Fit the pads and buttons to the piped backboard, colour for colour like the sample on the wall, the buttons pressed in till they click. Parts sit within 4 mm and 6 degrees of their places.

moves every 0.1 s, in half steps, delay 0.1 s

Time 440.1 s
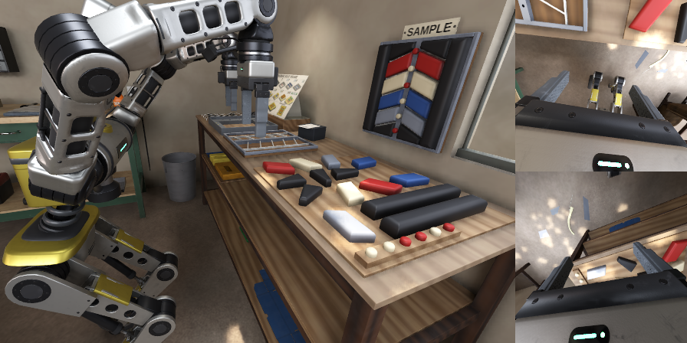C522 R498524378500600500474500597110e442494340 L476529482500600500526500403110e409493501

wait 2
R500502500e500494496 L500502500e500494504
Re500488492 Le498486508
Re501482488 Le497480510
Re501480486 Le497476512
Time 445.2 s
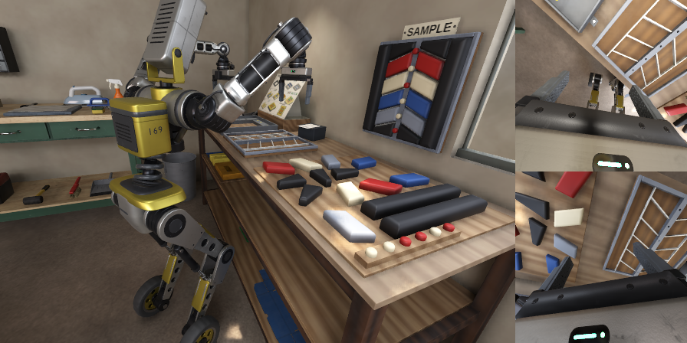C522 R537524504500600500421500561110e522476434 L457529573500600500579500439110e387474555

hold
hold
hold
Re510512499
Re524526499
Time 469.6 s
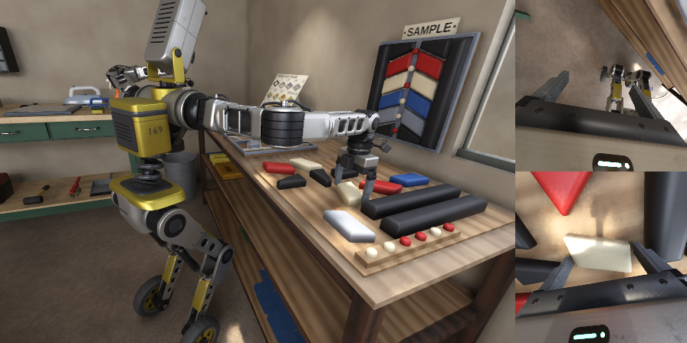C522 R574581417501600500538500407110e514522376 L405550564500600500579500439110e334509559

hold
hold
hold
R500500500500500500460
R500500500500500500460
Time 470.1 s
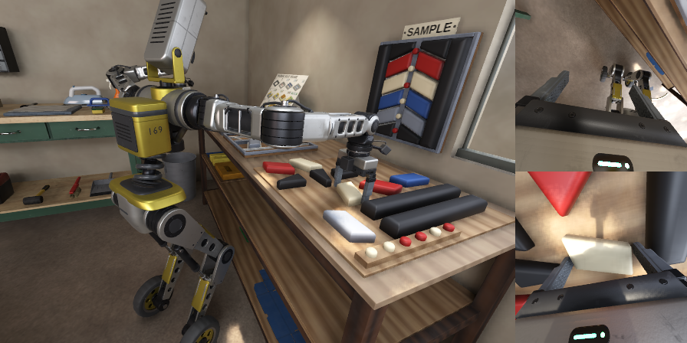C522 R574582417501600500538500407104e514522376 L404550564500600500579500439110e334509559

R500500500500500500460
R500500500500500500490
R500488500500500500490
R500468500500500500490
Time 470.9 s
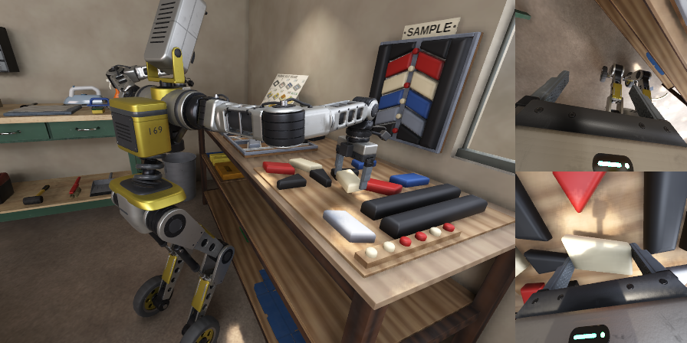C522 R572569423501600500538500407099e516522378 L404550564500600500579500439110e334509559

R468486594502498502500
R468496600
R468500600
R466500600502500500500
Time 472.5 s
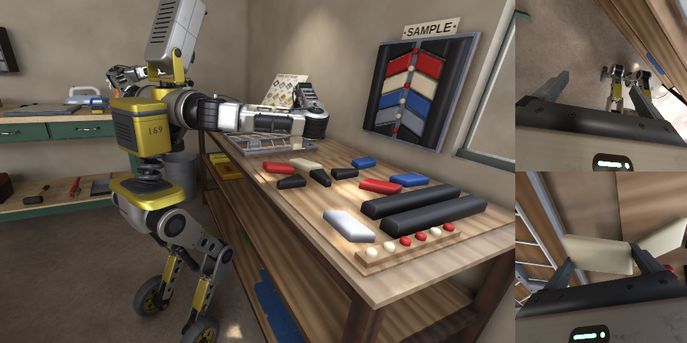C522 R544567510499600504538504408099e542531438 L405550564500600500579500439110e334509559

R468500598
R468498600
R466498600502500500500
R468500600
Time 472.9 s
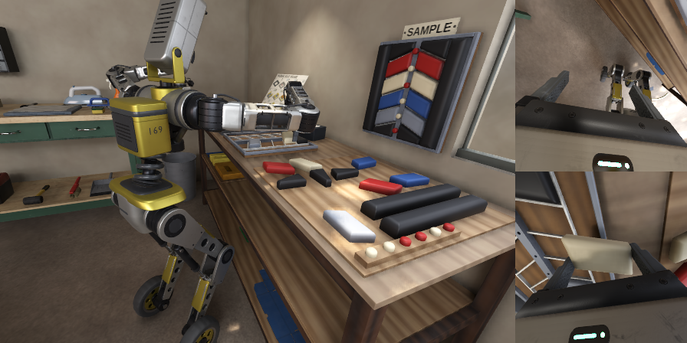C522 R536567534498600505538505408099e539530459 L404550564500600500579500439110e334509559

R470502594504500500500
R471504584
R478510565
R487518541
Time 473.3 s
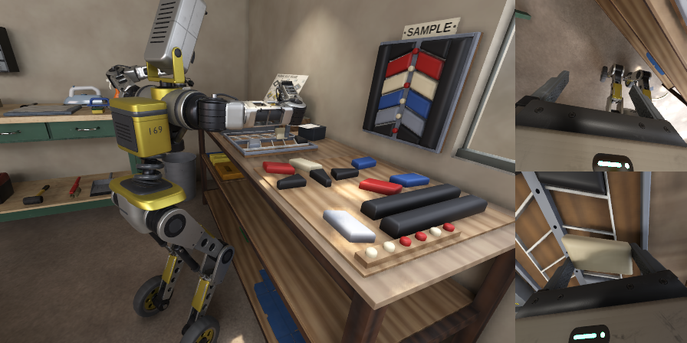C522 R530568549498600506538506408099e531529475 L404550564500600500579500439110e334509559

R495518522502500500500
R500514508
hold
R500502498
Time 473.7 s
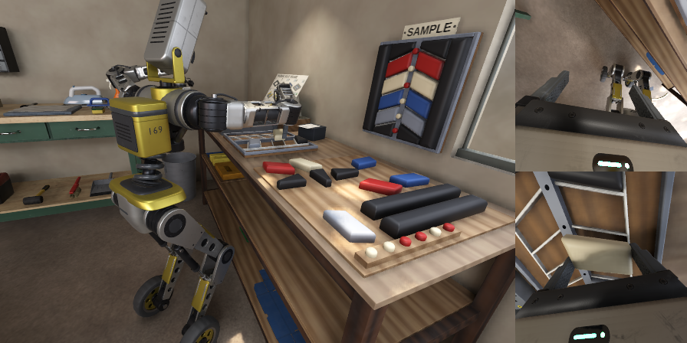C522 R530571552498600507538507408099e529530478 L405550564500600500579500439110e334509559

hold
hold
R500500500
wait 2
R500512500
R500522500
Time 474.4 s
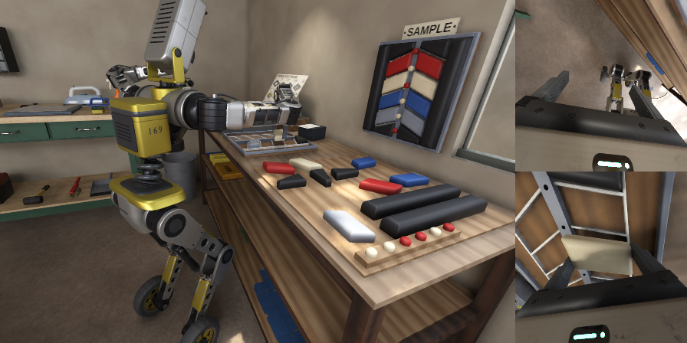C522 R530571552498600507538507408099e529530477 L404550564500600500579500439110e334509559

R502530500
R500528500
R500524500
R500518500
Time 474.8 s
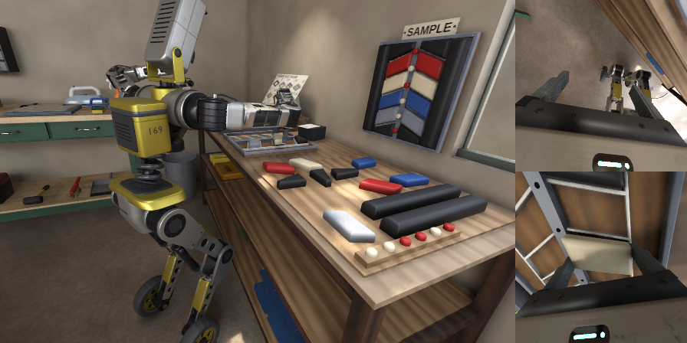C522 R530578552498600507538507408099e529533477 L405550564500600500579500439110e334509559

hold
R500504500
hold
hold
R500502500500500500511
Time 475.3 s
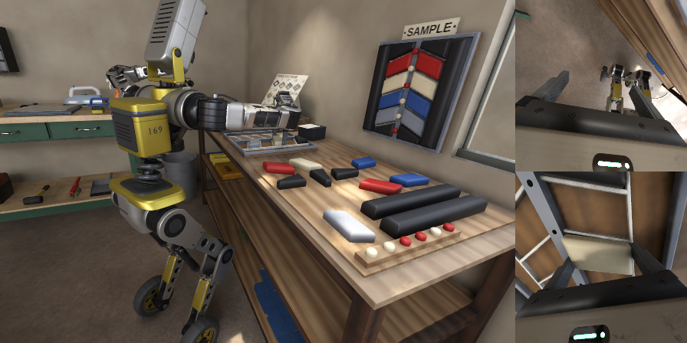C522 R530579552498600507538507408099e529534477 L404550564500600500579500439110e334509559

hold
R500500500
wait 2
R500496500
R500484498
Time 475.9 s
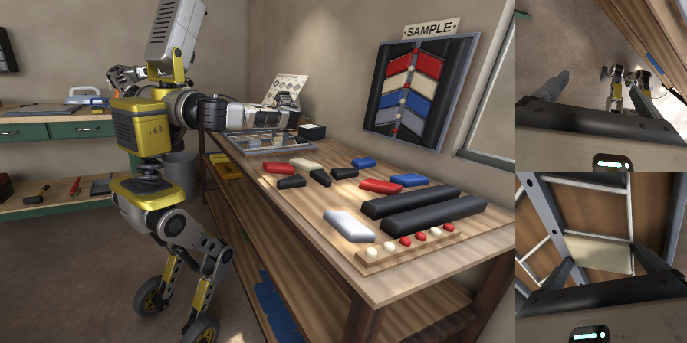C522 R530579552498600507538507408110e529534477 L404550564500600500579500439110e334509559

R502464498
R507456478
R513460447
R521472419498500500500
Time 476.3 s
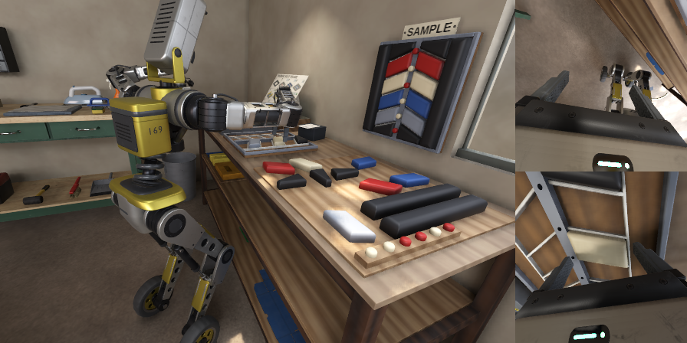C522 R531572549498600507538507408110e533531472 L404550564500600500579500439110e334509559

R526486405
R526498397496500500500
R526504395
R526504395
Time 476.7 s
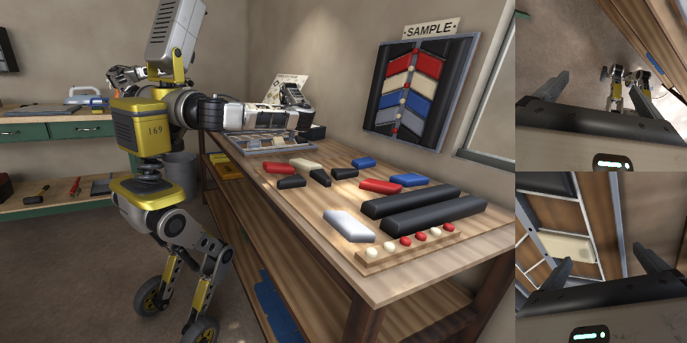C522 R536569528499600506538506408110e540532452 L405550564500600500579500439110e334509559

R526502395498500500500
R526502395496500500500
R526502395
R528502396496500500500
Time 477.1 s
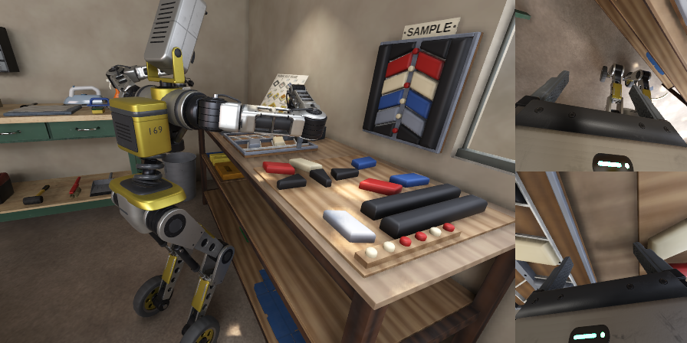C522 R542569506499600505538505408110e542532430 L404550564500600500579500439110e334509559

R526502397
R526502397
R526502397496500502500
R528500398
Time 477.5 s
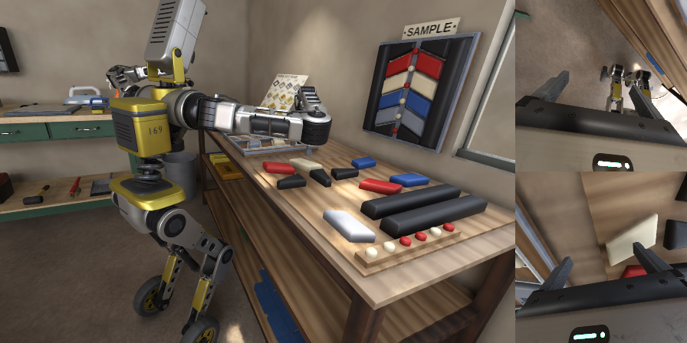C522 R548570483499600503538503408110e538530409 L404550564500600500579500439110e334509559

R528502398496500500500
R526502397
R526502397
R524502403498502500500
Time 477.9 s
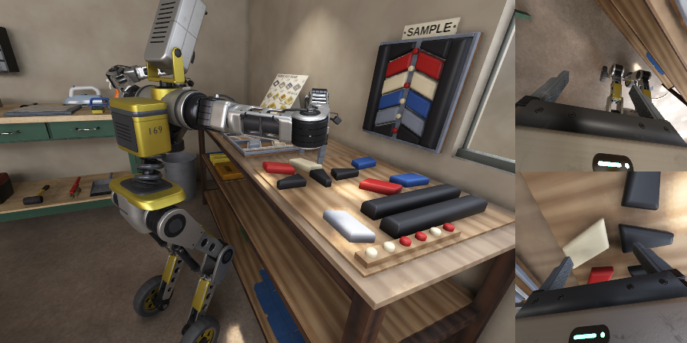C522 R553570461499600501538502408110e528525391 L404550564500600500579500439110e334509559

R521506413e457488447
R516512437498500498500
R510518465
R505518484498500500500
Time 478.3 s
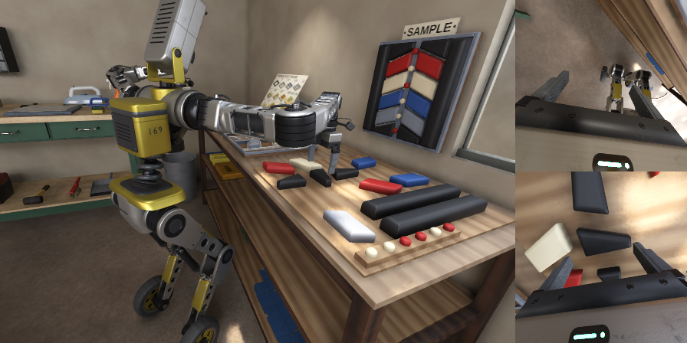C522 R557572444500600501538501407110e520523382 L404550564500600500579500439110e334509559

hold
hold
hold
R500516500
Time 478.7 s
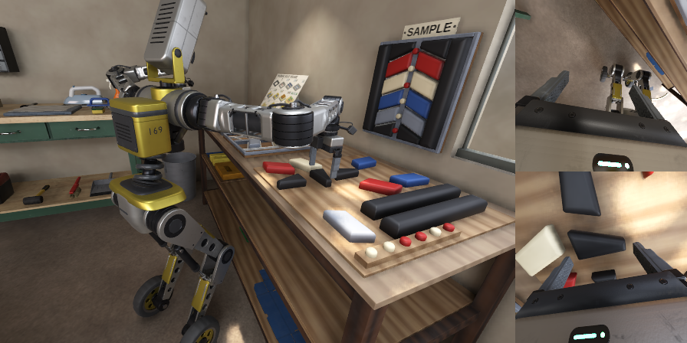C522 R558574443500600500538500407110e520523382 L404550564500600500579500439110e334509559

R500530500
R500534500
R500528500
R498520500
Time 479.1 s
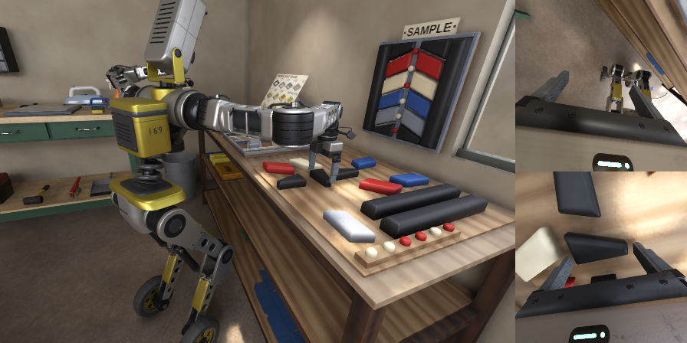C522 R558580443500600500538500407110e520523382 L405550564500600500579500439110e334509559

R500510500
R500504500
hold
R500500500
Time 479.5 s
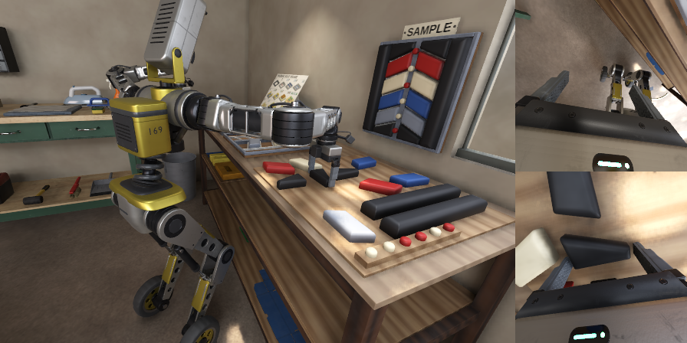C522 R558582443500600500538500407110e520523382 L404550564500600500579500439110e334509559

hold
R500500500500500500460
R500500500500500500460
R500500500500500500460
R500500500500500500490
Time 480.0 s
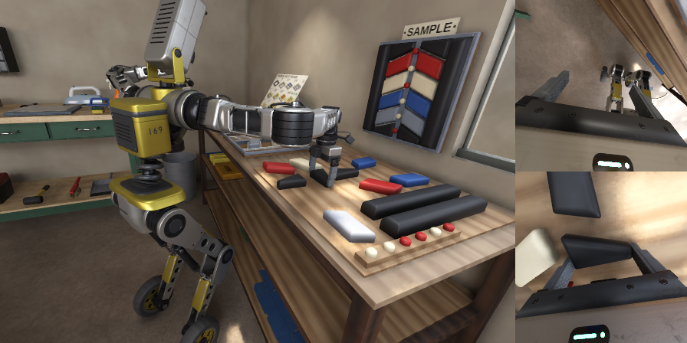C522 R558582443500600500538500407099e520523382 L404550564500600500579500439110e334509559

R500496500500500500490
R500476500500500500490
R500454502
R497432510
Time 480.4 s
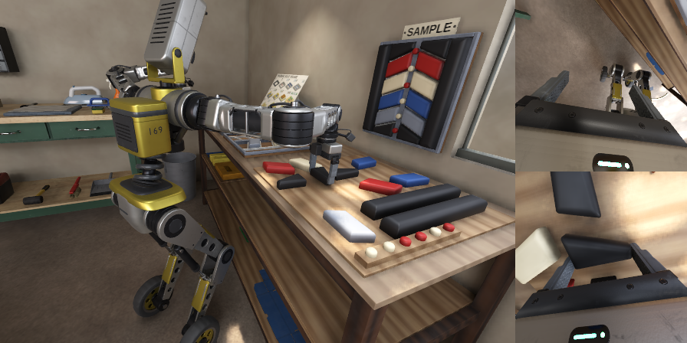C522 R558575444500600500538500407099e520523382 L404550564500600500579500439110e334509559

R490422525
R481434557
R469458586502498502500
R460480600
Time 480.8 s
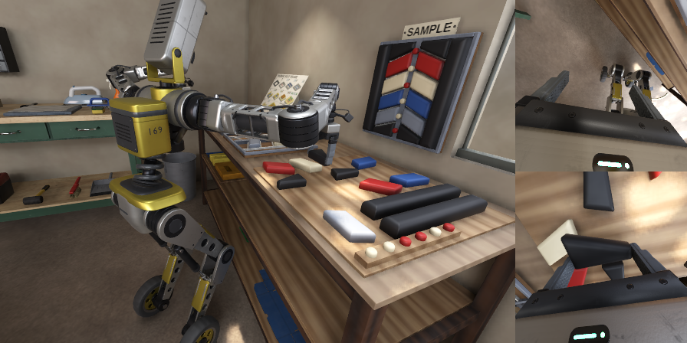C522 R554563455500600501538501408099e527525390 L404550564500600500579500439110e334509559

R454492601
R450496601502500500500
R448498599e539508583 Le500500500
R444498595502500502500
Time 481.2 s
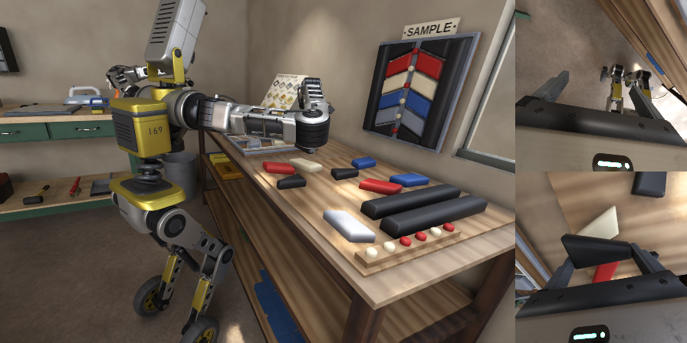C522 R542562479500600501538501408099e537528407 L405550564500600500579500439110e334509559

R438498592504500502500
R434500590
R431498588
R427498584502500502500e511498591
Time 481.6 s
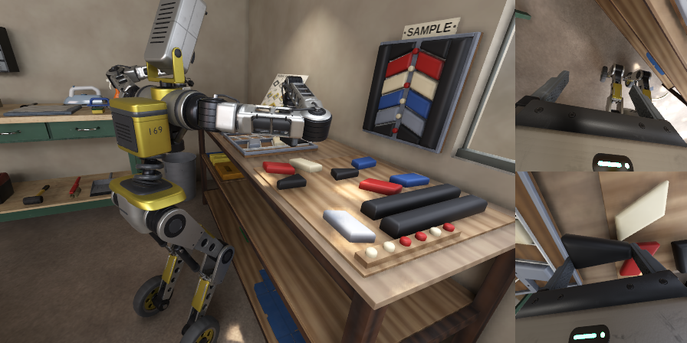C522 R527561499499600503538503408099e542530428 L405550564500600500579500439110e334509559

R423500580504500502500e503482586
R419498575e497484590
R417498573e490490596
R416500571502500502500e480494595
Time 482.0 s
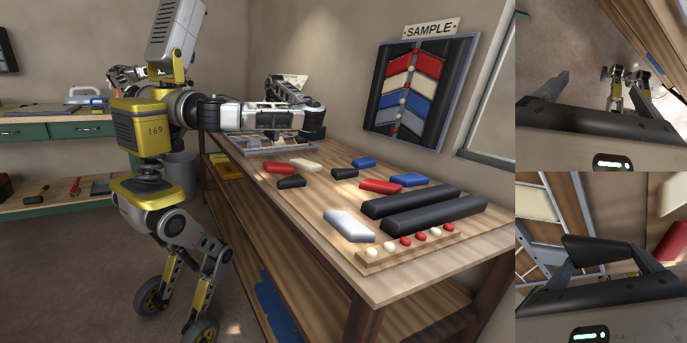C522 R509561515498600504538504408099e541527448 L405550564500600500579500439110e334509559

R412500567504500502500
R408504561
R408510557504498500500
R417522549
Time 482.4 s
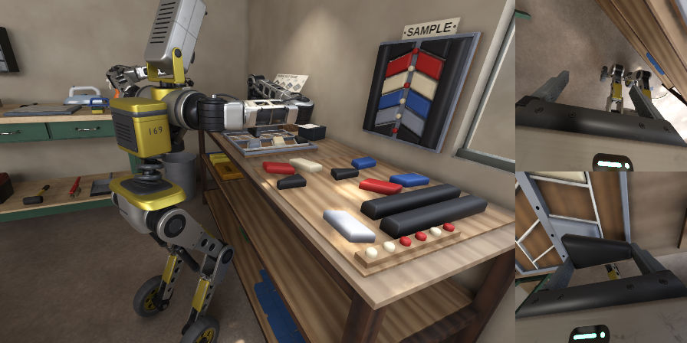C522 R492562527498600506538506408099e535526468 L404550564500600500579500439110e334509559

R432532538
R461536522
R484534507
R496524502
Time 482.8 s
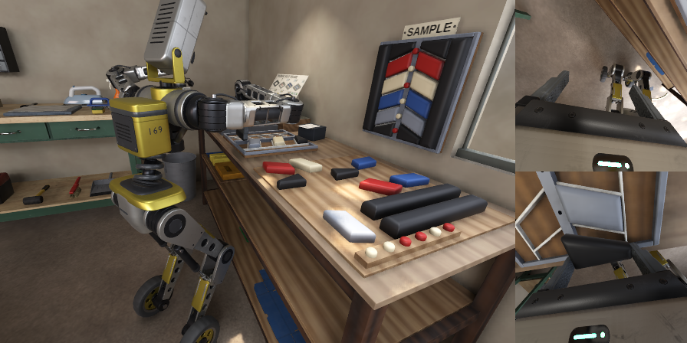C522 R482569532497600506539507408099e530529476 L404550564500600500579500439110e334509559

R500512500
hold
hold
R500500500
hold
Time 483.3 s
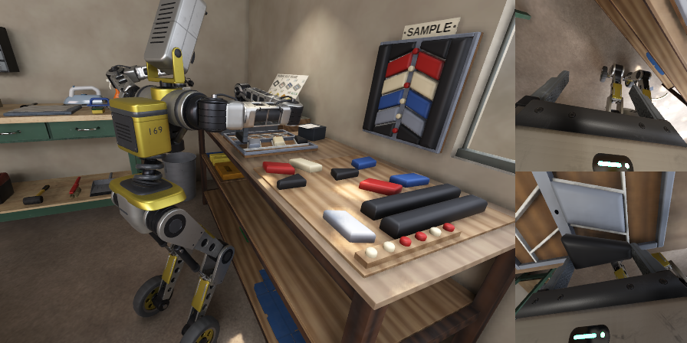C522 R482571532497600507539507408099e531530475 L404550564500600500579500439110e334509559

hold
R502510500
R502522500502502500500
R502530498
R500530500
